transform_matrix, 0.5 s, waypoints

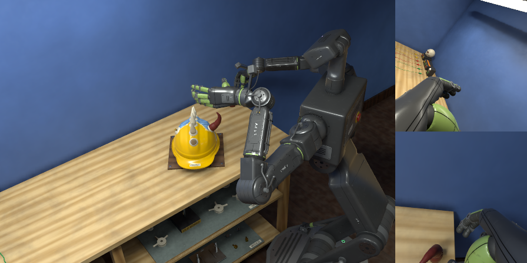R 639 -387 107, 25 24 -94, 69 -72 0, 48, tips 15 15 124, 23 78 125, 6 78 125, -10 40 66, -22 39 60. L 378 300 587, 82 -55 -16, -56 -83 -3, 96, tips 15 12 123, 21 -106 124, 4 -106 125, -13 -107 122, -28 -104 102. Base. Camera -360 1430 1422, 46 -64 -61, -85 -53 -8
right matrix: 0.681 0.690 0.246 0.639 0.646 -0.724 0.240 -0.387 0.344 -0.005 -0.939 0.107; gripper: 0.048; thumb: 0.015 0.015 0.124; index: 0.023 0.078 0.125; middle: 0.006 0.078 0.125; ring: -0.010 0.040 0.066; little: -0.022 0.039 0.060
left matrix: 0.113 -0.562 0.819 0.378 -0.118 -0.826 -0.551 0.300 0.987 -0.035 -0.160 0.587; gripper: 0.096; thumb: 0.015 0.012 0.123; index: 0.021 -0.106 0.124; middle: 0.004 -0.106 0.125; ring: -0.013 -0.107 0.122; little: -0.028 -0.104 0.102
base: 0.000 0.000 0.000

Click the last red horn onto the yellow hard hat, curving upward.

right matrix: 0.687 0.684 0.247 0.660 0.644 -0.730 0.230 -0.365 0.338 0.001 -0.941 0.041; thumb: 0.015 0.016 0.124; middle: 0.006 0.079 0.125; ring: -0.010 0.040 0.065; little: -0.021 0.039 0.060
left matrix: 0.112 -0.562 0.819 0.379 -0.118 -0.826 -0.551 0.301 0.987 -0.035 -0.159 0.587
